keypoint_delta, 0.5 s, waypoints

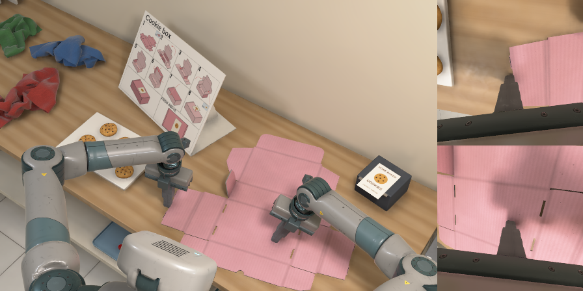R 134 1566 1043, -32 94 13, 88 34 -32, 0. L -182 1567 1173, -10 99 4, 93 10 -35, 0. Base. Camera 1581, -1 75 67, 100 2 0

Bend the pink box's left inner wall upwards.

R498514500501500499501500499 L516448495522499492522503492 B500500500
